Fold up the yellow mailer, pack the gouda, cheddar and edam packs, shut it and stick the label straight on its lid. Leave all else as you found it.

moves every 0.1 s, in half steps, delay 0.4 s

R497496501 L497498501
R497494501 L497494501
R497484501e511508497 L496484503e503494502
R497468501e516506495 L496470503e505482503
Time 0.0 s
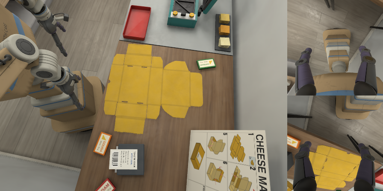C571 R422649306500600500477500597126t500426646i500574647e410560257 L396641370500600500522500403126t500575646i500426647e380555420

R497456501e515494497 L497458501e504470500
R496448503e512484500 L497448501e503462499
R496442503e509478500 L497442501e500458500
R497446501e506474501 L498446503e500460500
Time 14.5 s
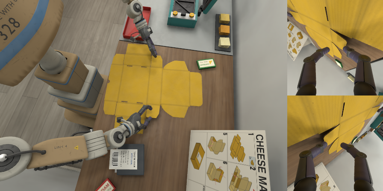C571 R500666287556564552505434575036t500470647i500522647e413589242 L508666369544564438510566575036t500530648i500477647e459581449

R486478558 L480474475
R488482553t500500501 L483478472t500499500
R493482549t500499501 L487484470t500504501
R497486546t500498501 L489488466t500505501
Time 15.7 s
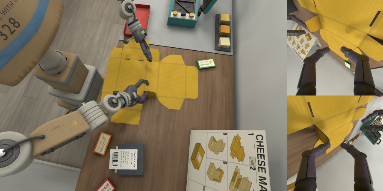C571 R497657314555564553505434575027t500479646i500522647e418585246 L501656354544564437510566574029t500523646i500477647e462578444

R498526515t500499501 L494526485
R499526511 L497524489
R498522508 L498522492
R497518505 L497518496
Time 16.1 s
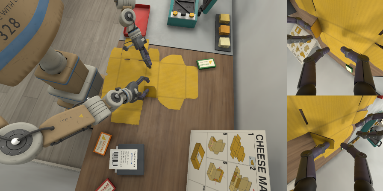C571 R498662319555564553505434575029t500476646i500522647e419589251 L501661348544564437510566574029t500523646i500477647e463582438

R498510503 L497510498
R498500499 L498498499
R498480483 L499482493
R497464469e501472470 L499470490
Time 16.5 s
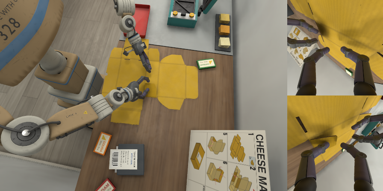C571 R498668322555564553505434575029t500477646i500522647e420593256 L501667345544564437510566574029t500523646i500477647e462586434

R487458465 L490462501
R473460471 L479462520
R463464472t500501500 L470466533e500474537
R458470469 L464470539
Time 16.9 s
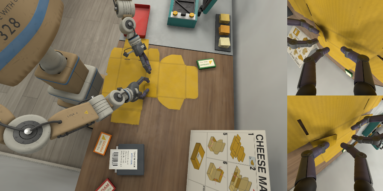C571 R498668321555564553505434575030t500476646i500522647e419594255 L501667345544564437510567574029t500523646i500477647e462587433

R446480470 L452478540
R434486470 L442486543499500502500
R422494456504500509500 L433496559497500510500
R415502443508500518500e449480444 L429502573495500518500
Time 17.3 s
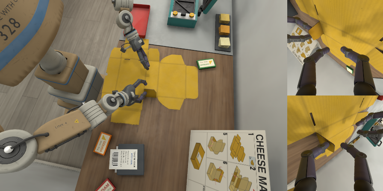C571 R493660314556564553505434575030t500476647i500522647e416588245 L497660348544564437510566574029t500523646i500477647e463582439

R413508442510500519500e444480448 L424508574494500519500
R411512446509498517500 L421512571495500518500e450504573
R405514449507498516500 L419514567496502516500e446506568
R404518455507500513500 L416518563497502514500e439512564
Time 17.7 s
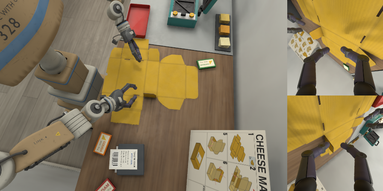C571 R480657307554565553507433574029t500477646i500522647e407585234 L486658358543565437508567574029t500523646i500477647e459580451

R403522464505500507500 L411522553
R406526472 L412526547498500503500
R439516486 L441516527
R477506496 L478506511
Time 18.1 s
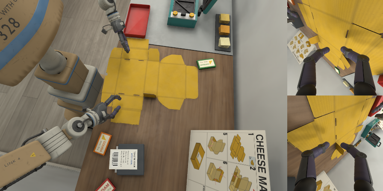C571 R461660295546568558515430570029t500477646i500522647e394582223 L470660373534567434499570571029t500523646i500477647e448581467

hold
hold
hold
hold
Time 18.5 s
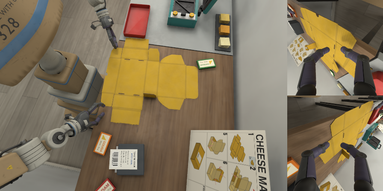C571 R444665289544568559518429568029t500477646i500522647e381582218 L453665382531568433496571570029t500523646i500477647e438584475

R517492528508522518500t500497500i500504500 L545484509501500498500
R538488556519544536500 L595470519502502497500
R550488570522552542500i500503500 L619472521502502492500
R549488571522554542500e573516541 L621482518502500488500e528474486
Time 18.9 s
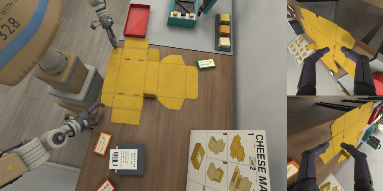C571 R444665289544568559518429568029t500477646i500522647e381582218 L454665382531568433496571570029t500523646i500477647e438585475

R547488568522554542500e573512546 L612492508504500484500
R548488566522554542500e574512553 L606500502505500482500
R552492566524556543500e573514562 L598510498505500482500
R557496566525560546500e573514571 L591516494504500484500
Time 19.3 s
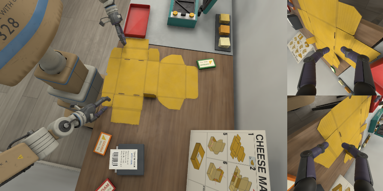C571 R451664298544571556547429553035t500474647i500526647e390585222 L470661385533567433499571571029t500523646i500477647e440579476

R560500564525560546500e569514578 L577526490504498489500
R564504561525560546500e561514583 L560530488501498494500
R561512555524556543500 L531520490
R557518550521552540500
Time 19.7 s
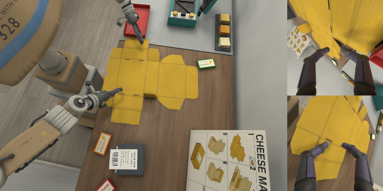C571 R461662312542575551581444516036t500474647i500526647e405588233 L493662386540565435508568573029t500523646i500477647e447578469

R548526541518544533500
R541530532514538528500
R526540519510526519500
R513546510505514507500t500497500i500503500
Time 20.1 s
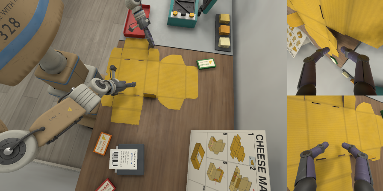C571 R475664326536580548592476471036t500474647i500526647e418591250 L506667384543563436511567573029t500523646i500477647e452583461

R503538502
R499524497i500502500
R496520495t500498500
R496520495497500501500i500503501
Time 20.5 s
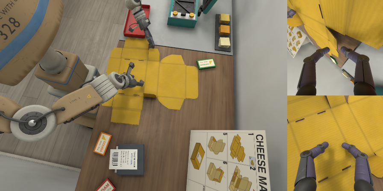C571 R484671333532582547584499446036t500474647i500526647e422595265 L506667384543563436511567574029t500523646i500477647e452583461

Rt500498501
Rt500498501i500504502
Ri500505502
hold
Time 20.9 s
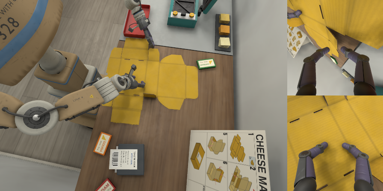C571 R485675334533581548583500444038t500472645i500527646e422597268 L506667384544563436511567574029t500523646i500477647e452583461

Rt500497502i500506503 L498502495
L495514488
Ri500507503 L493518480
L494510474
Ri500508503 L496500470
Ri500509503 L495496468
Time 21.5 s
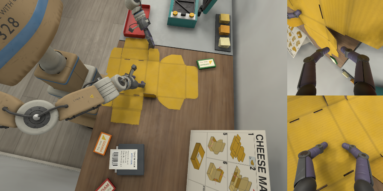C571 R485675334532581549583501444038t500472645i500526645e422597268 L506668384544563436511567574029t500523646i500477647e452583461

Rt500496502 L495490472
Ri500510503 L496482482
L498474487
Ri500511503 L498470487
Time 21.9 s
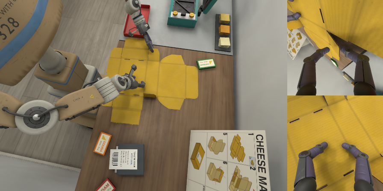C571 R485675334532581549583501444038t500472646i500526646e422597268 L505671379544563436511567574029t500523646i500477647e453586457

L498468483
Rt500495502i500512503 L497468477
L497472473
Ri500513503 L496476470
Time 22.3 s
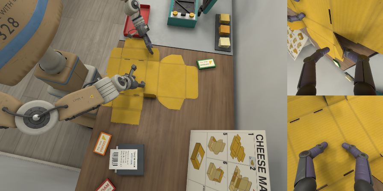C571 R485675334532581549583501444038t500472646i500526646e422597268 L505668375544563436511567574030t500524646i500477647e454585456

L495478468
Rt500494501i500514503 L496480466
L495486465t500498500
Rt500493501i500515503 L492490461e515496474
